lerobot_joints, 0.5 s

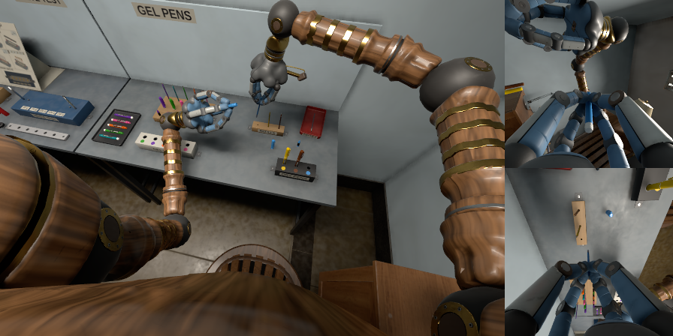R joints 15 85 -88 86 88 -82 -62, 703 114 214, 1 17 -99, -68 72 12, 0, tips 0 -9 179, 10 0 179, 0 10 180, -11 0 179. L joints 33 10 -11 96 127 -101 156, 560 204 292, -2 -87 50, 66 36 66, 7, tips 0 12 178, 13 0 179, 0 -14 179, -13 0 179. Torso joints 364. Camera 102 17 771, 47 10 -88, 22 -98 0
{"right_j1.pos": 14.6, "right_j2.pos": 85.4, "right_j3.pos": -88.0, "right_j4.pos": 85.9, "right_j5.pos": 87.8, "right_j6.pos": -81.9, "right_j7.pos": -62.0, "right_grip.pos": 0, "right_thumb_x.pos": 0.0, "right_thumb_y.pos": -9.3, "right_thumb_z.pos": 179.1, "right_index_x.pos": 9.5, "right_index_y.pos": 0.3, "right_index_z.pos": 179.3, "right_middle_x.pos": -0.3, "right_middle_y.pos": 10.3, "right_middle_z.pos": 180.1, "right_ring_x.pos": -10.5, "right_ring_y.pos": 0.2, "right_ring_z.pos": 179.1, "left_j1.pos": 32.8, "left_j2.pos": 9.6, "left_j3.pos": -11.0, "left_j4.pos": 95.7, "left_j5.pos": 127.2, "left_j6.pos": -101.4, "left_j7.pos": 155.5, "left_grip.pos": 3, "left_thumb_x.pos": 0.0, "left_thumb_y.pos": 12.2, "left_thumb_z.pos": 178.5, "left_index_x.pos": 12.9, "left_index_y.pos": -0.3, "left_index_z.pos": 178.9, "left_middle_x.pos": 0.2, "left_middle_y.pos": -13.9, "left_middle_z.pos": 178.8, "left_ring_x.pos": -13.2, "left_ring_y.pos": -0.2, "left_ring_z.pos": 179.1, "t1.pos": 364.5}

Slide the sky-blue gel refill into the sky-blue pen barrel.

{"right_j1.pos": 38.0, "right_j2.pos": 75.3, "right_j3.pos": -76.8, "right_j4.pos": 112.7, "right_j5.pos": 92.9, "right_j6.pos": -69.7, "right_j7.pos": -56.0, "right_grip.pos": 0, "right_thumb_x.pos": 0.0, "right_thumb_y.pos": -0.2, "right_thumb_z.pos": 173.8, "right_index_x.pos": -2.7, "right_index_y.pos": 0.4, "right_index_z.pos": 172.4, "right_middle_x.pos": -0.2, "right_middle_y.pos": -4.1, "right_middle_z.pos": 172.1, "right_ring_x.pos": 1.1, "right_ring_y.pos": 0.3, "right_ring_z.pos": 172.5, "left_j1.pos": 32.8, "left_j2.pos": 9.7, "left_j3.pos": -11.0, "left_j4.pos": 95.6, "left_j5.pos": 127.2, "left_j6.pos": -101.5, "left_j7.pos": 155.5, "left_grip.pos": 0, "left_thumb_x.pos": 0.0, "left_thumb_y.pos": 5.6, "left_thumb_z.pos": 174.6, "left_index_x.pos": 0.0, "left_index_y.pos": -1.4, "left_index_z.pos": 171.8, "left_middle_x.pos": 1.1, "left_middle_y.pos": -2.9, "left_middle_z.pos": 172.8, "left_ring_x.pos": 0.5, "left_ring_y.pos": 0.3, "left_ring_z.pos": 171.4, "t1.pos": 364.6}
